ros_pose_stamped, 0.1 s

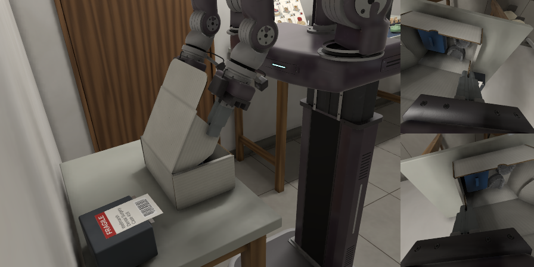R 354 -104 1017, 50 6 -86, -1 100 7, 3. L 354 96 1019, 50 -8 -86, 0 100 -9, 3. Base. Camera 647 672 1346, -37 -81 -46, -89 45 -8
right_pose: {position: {x: 0.3538, y: -0.1040, z: 1.0172}, orientation: {x: 0.003, y: 0.965, z: 0.034, w: 0.259}}
right_gripper: {position: 0.0031}
left_pose: {position: {x: 0.3536, y: 0.0962, z: 1.0194}, orientation: {x: -0.009, y: 0.966, z: -0.042, w: 0.256}}
left_gripper: {position: 0.0033}
base: {forward: 0.0000, left: 0.0000, turn_left: 0.000}

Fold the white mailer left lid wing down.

right_pose: {position: {x: 0.3501, y: -0.1039, z: 1.0122}, orientation: {x: 0.002, y: 0.958, z: 0.034, w: 0.283}}
right_gripper: {position: 0.0043}
left_pose: {position: {x: 0.3490, y: 0.0962, z: 1.0124}, orientation: {x: -0.011, y: 0.960, z: -0.038, w: 0.277}}
left_gripper: {position: 0.0041}
base: {forward: 0.0000, left: 0.0001, turn_left: 0.000}
